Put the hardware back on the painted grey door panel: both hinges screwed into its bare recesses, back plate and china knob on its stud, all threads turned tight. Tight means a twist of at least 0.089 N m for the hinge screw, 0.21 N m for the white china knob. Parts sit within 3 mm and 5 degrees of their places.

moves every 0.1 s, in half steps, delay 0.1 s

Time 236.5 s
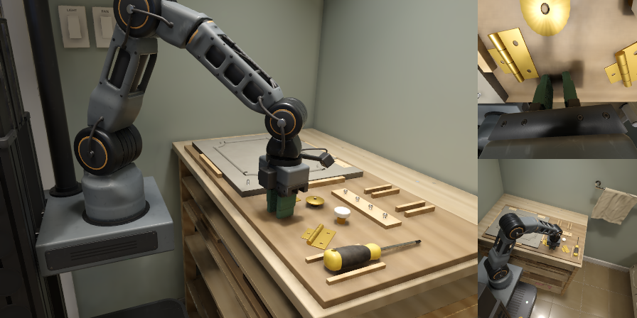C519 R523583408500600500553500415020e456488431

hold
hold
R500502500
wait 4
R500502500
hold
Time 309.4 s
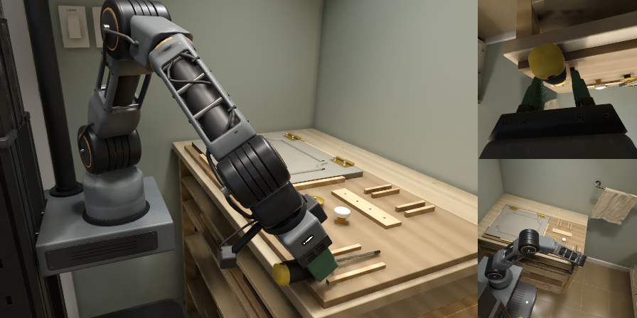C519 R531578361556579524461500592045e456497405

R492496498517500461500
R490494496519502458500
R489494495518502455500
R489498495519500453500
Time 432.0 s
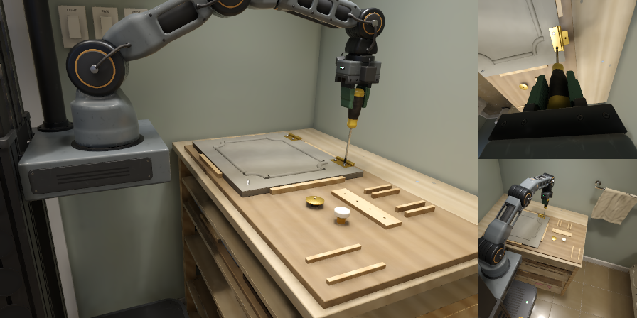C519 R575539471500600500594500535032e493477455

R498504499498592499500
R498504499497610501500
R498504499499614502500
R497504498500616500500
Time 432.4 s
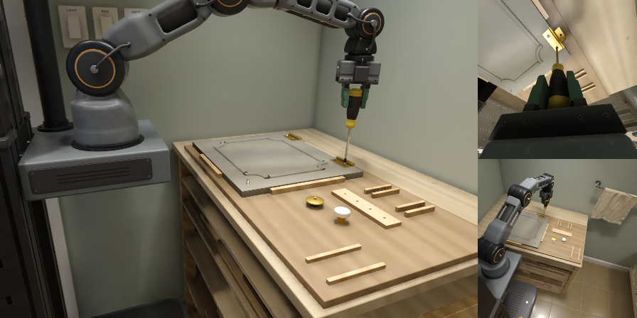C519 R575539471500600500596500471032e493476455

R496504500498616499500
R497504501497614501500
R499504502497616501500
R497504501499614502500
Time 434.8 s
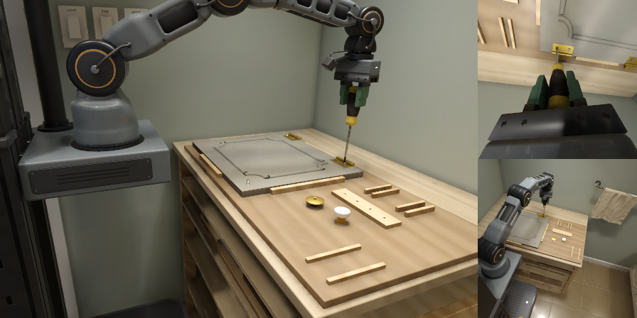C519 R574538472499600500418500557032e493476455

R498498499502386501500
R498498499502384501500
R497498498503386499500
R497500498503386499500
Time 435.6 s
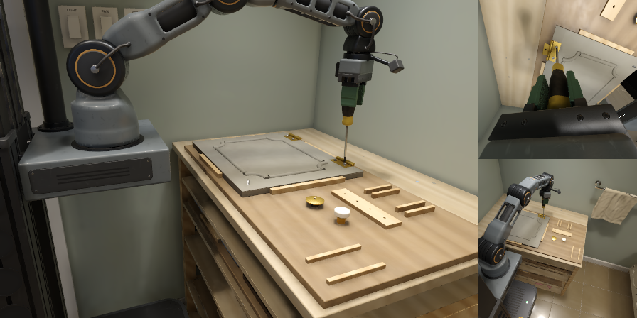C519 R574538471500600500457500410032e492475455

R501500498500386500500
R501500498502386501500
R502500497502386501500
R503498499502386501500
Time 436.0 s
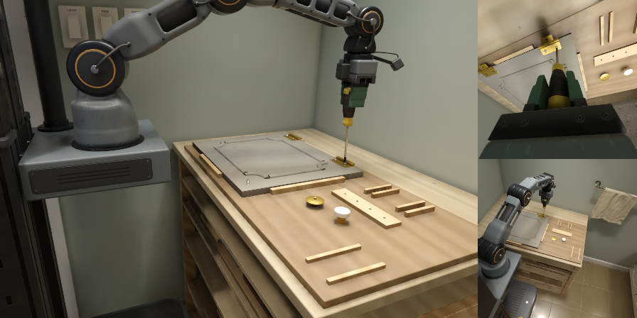C519 R574538471499600500542500409032e493476455

R503498499502386501500
R503500499503386499500
R503500499503384499500
R502498501500384500500
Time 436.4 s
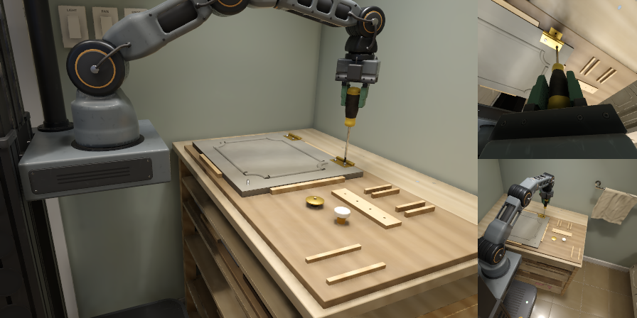C519 R575538471500600500596500473032e493476455

R501500503500394500500
R501506503500432500500
R500512500500476500500
hold
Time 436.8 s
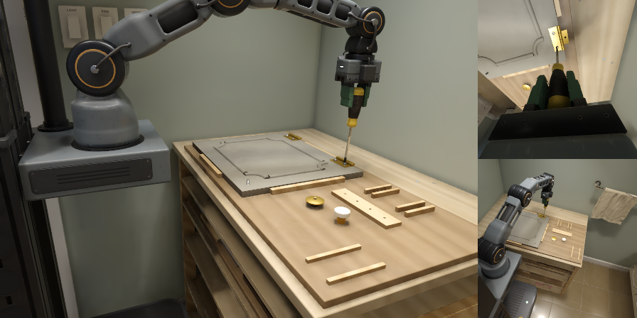C519 R575539471500600500594500535032e493477455

hold
hold
R498504499500548500500
R498504499500596500500
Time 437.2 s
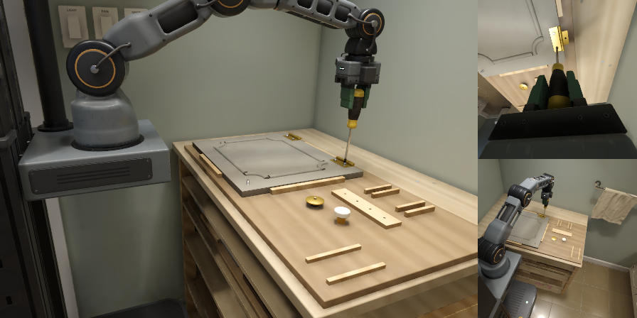C519 R575539471500600500595500531032e493476455

R498504499499614502500
R498504499499616502500
R497504498498614499500
R496504500498614499500
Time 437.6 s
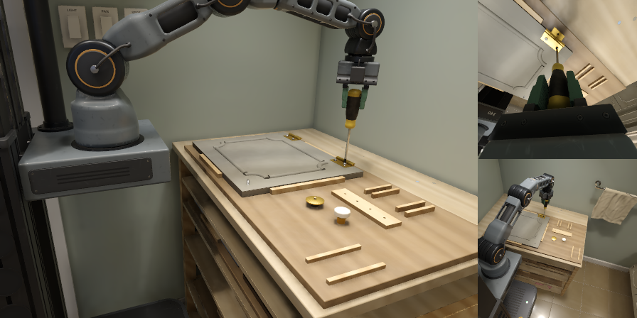C519 R574540471500600500587500451032e493476455

R497504501497616501500
R499504502499614502500
R497504501500614500500
R497504501498618499500
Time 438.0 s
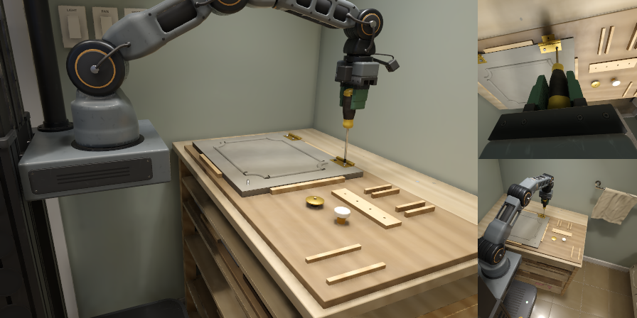C519 R574540471500600500521500402032e492475455

R499504502497618501500
R501504503499614502500
R499504502499614502500
R499504502497614501500
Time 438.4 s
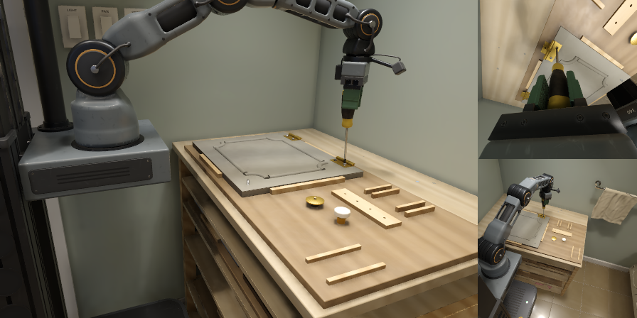C519 R574540472500600500438500421032e492476455

R499504502497612501500
R500504500499612502500
R502504501499614502500
R502504501499616502500
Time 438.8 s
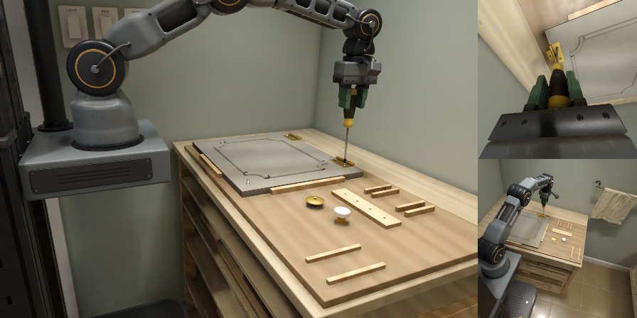C519 R574540472500600500400500494032e493476455

R500504500497616501500
R501504498497614501500
R501504498499616502500
R501504498499608502500
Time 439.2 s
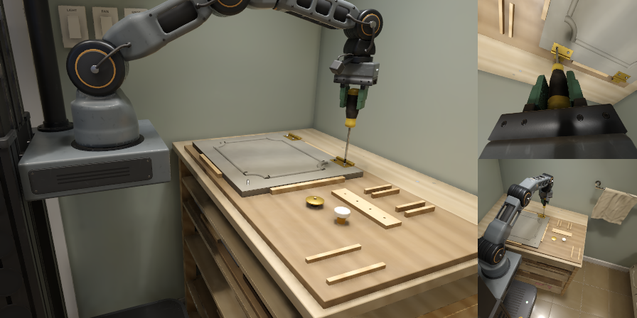C519 R575540472500600500431500572032e493477455

R500498500499566502500
R500492500499516502500
R497490501500466500500
R497494501502426501500
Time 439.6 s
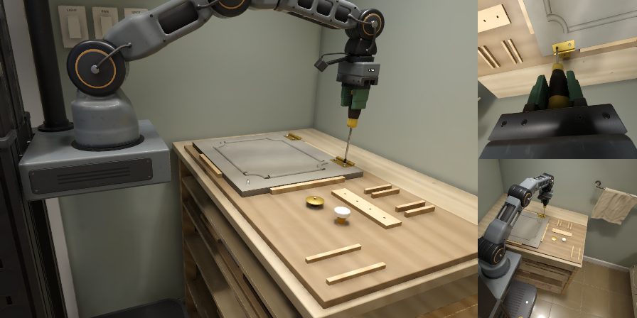C519 R575539472500600500459500591032e493477455

R497498501502402501500
R497500501502392501500
R497500501502386501500
R498498499503386499500
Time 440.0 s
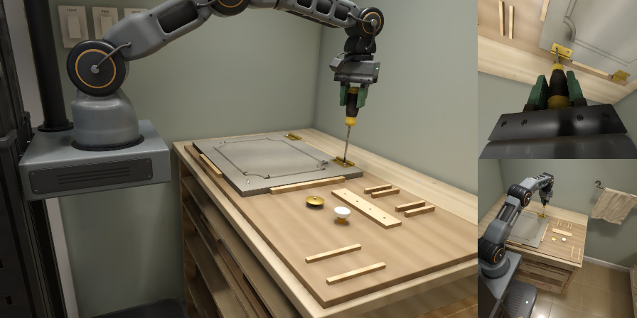C519 R574539472499600500408499539032e493476455

R498498499503384499500
R498498496500384500500
R498500496500386500500
R499500497502384501500
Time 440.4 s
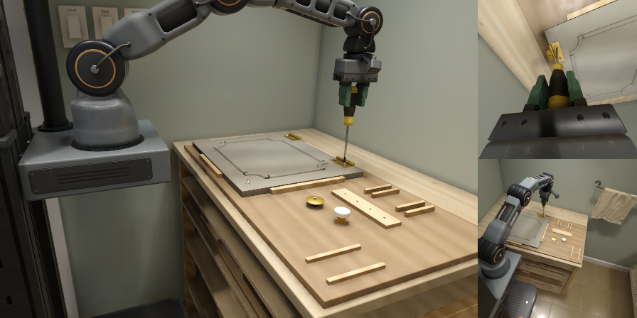C519 R574539472500600500411500454032e492475455

R499500497502386501500
R499500497502386501500
R501500498502386501500
R501500498502384501500
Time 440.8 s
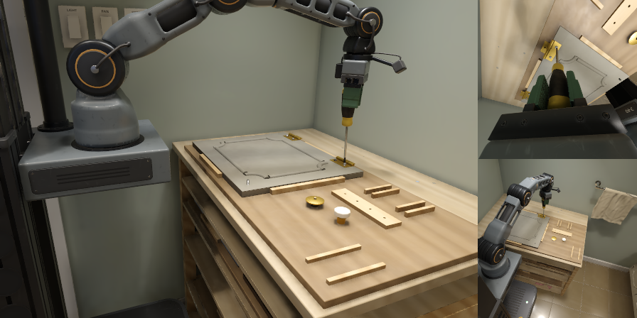C519 R574539471500600500478500402032e492475455

R502500497502386501500
R502498497502384501500
R503500499503384499500
R502500501501386498500
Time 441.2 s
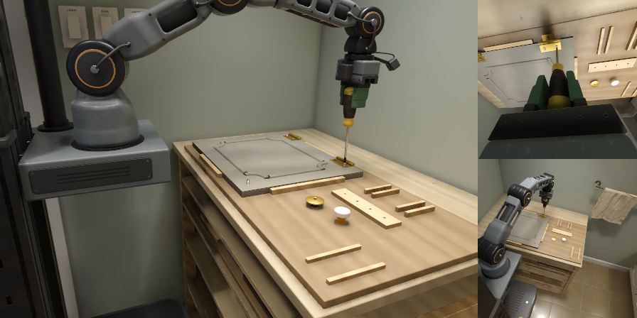C519 R574539471499600500561501421032e493476455

R503500499500386500500
R503498499502384501500
R502500501502386501500
R502500501500394500500
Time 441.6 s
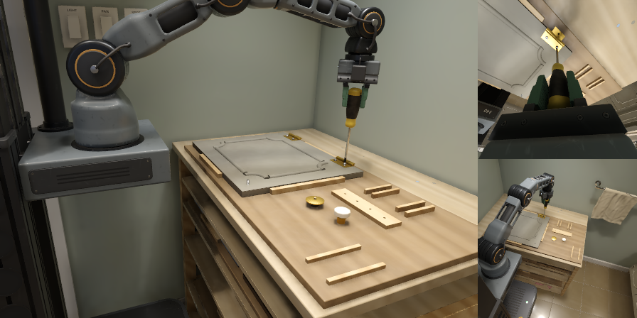C519 R575539471499600500600501496032e493477455

R501506503500434500500
R500510500
R500508500500496500500
hold
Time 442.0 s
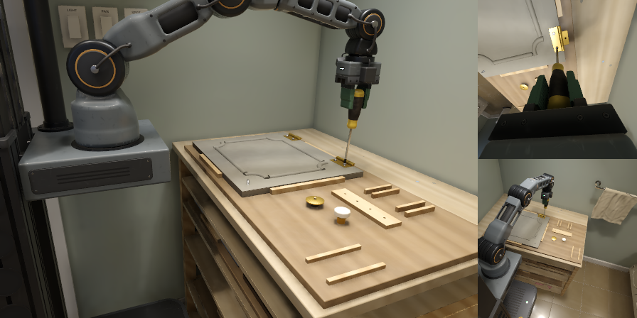C519 R575540471500600500594500535032e493477455

R500504500500500500500
hold
hold
R498504499500548500500
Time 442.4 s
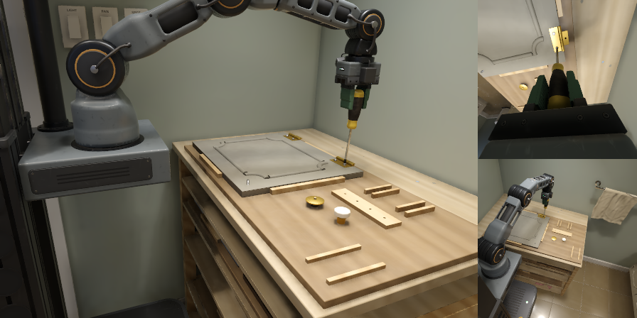C519 R575540471500600500593500536032e493477455

R498504499500596500500
R498504499499612502500
R498504499499616502500
R497504501498614499500
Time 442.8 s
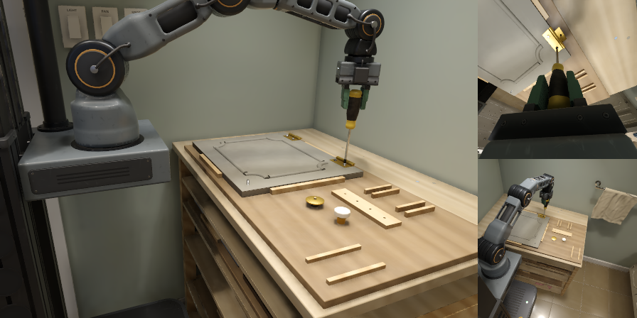C519 R575540471500600500596500471032e493477455

R496504500498616499500
R497504501497616501500
R498504499499614502500
R497504501499614502500
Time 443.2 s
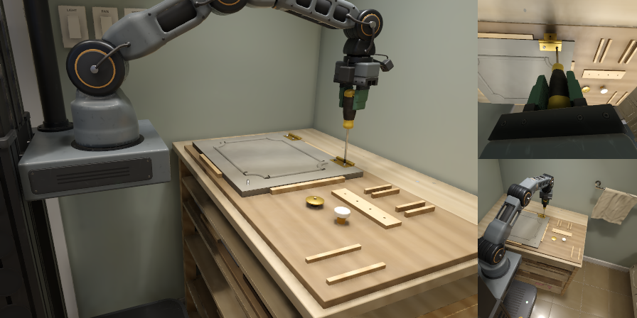C519 R574540471500600500540500408032e493476455

R497504501497616501500
R498504503497616501500
R499504502497614501500
R499504502499614502500
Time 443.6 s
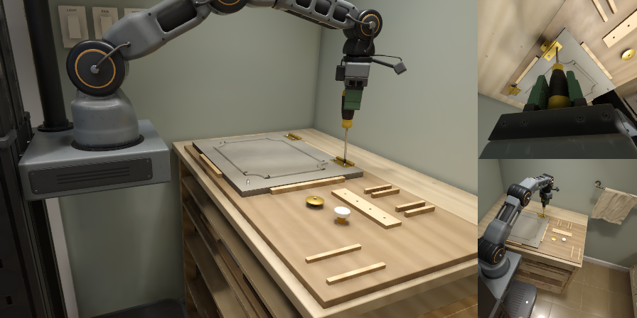C519 R574540472500600500457500410032e492476455

R499504502499616502500
R499504502497614501500
R499504502497614501500
R502504501499616502500
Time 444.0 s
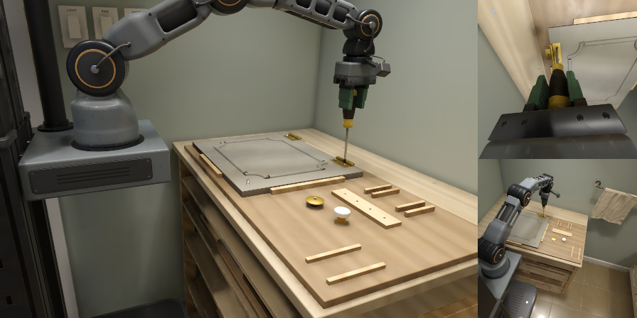C519 R574540472500600500404500473032e492476455

R503504499499616502500
R500504500499614502500
R500504500497616501500
R500504500497616501500
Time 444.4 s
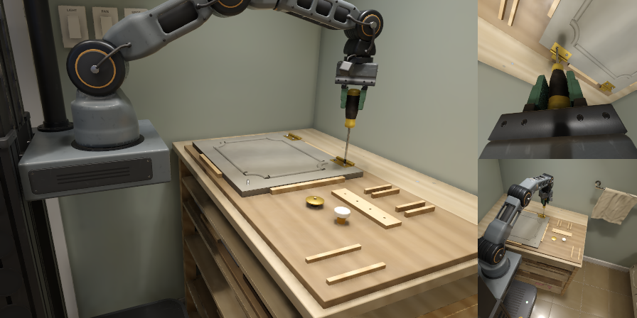C519 R575540472500600500417500556032e493477455

R501504498499606502500
R501498498500568500500
R500492500500518500500
R499490502499466502500
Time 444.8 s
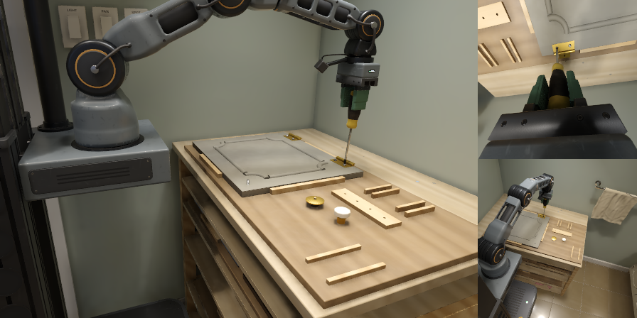C519 R575540472500600500463500593032e493477455

R497494501502426501500
R497500501502402501500
R497500501502390501500
R497498501502386501500
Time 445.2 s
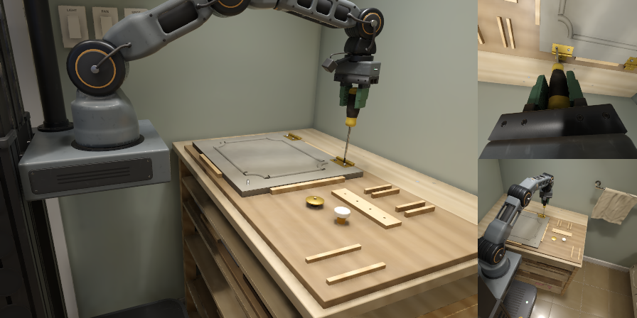C519 R574539472500600500418500558032e493477455

R498498499502384501500
R497498498503386499500
R497500498503384499500
R499500497500386500500
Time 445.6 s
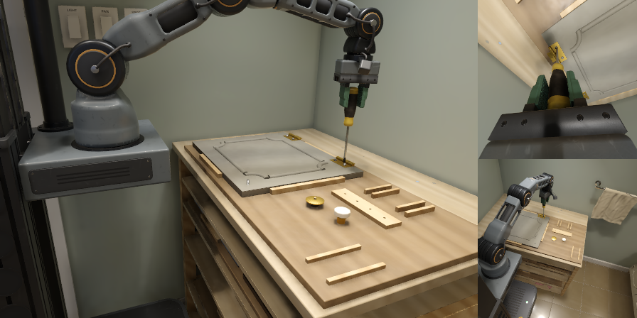C519 R574539472500600500403500475032e492475455

R499500497500384500500
R499500497502384501500
R499498497502386501500
R502500497502384501500
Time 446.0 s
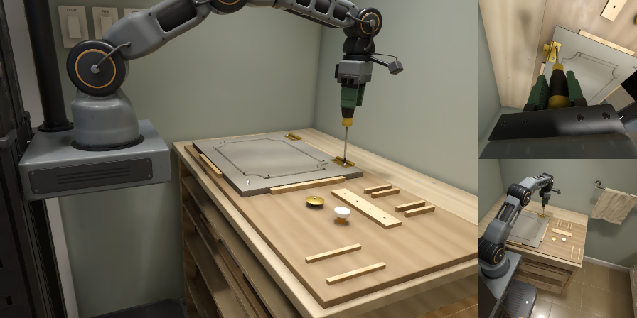C519 R574539471500600500457500410032e492475455

R502500497502386501500
R501500498502384501500
R501498498502384501500
R501500498500386500500
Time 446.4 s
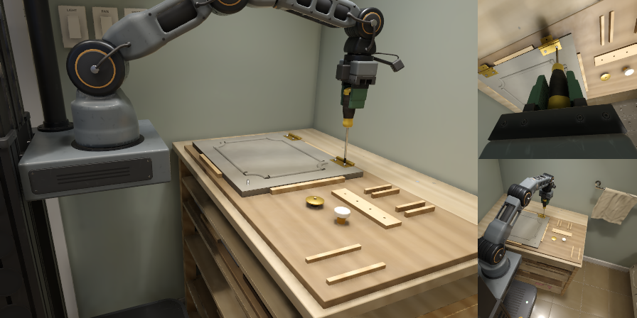C519 R574539471499600500542500409032e493476455

R503500499501386498500
R503498499502384501500
R503498499502386501500
R502500501502386501500
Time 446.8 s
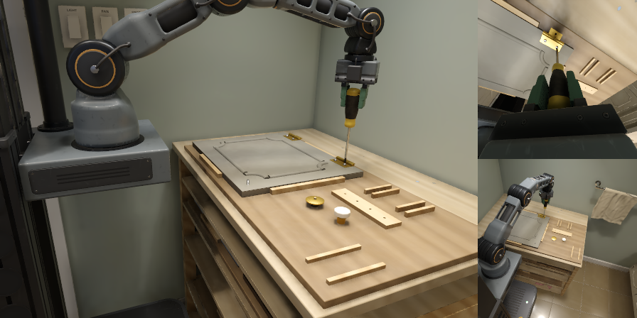C519 R575539471499600500597500474032e493477455

R502500501502394501500
R502506501500434500500
R500512500501476498500
R499510502
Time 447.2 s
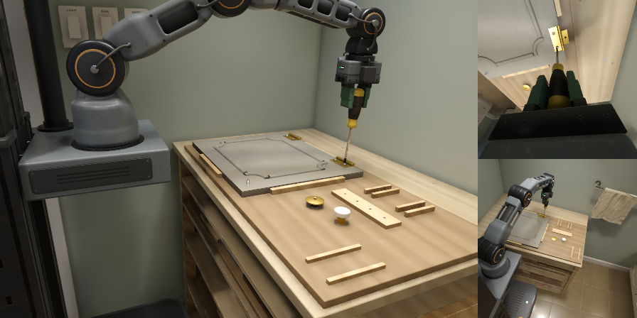C519 R575540471500600500594500535032e493477455

R500504500
hold
hold
R498504499500548500500
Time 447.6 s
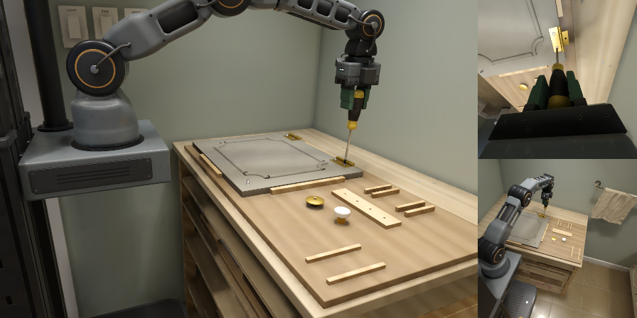C519 R575540471500600500593500536032e493477455

R498504499499596502500
R498504499497612501500
R498504499497612501500
R497504498498614499500
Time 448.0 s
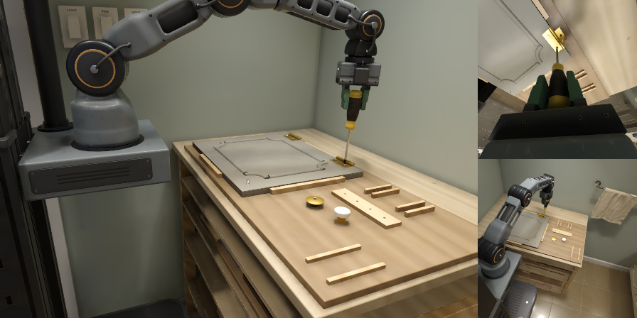C519 R575540471500600500596500471032e493477455

R496504500498614499500
R497504501497616501500
R499504502499614502500
R497504501500614500500
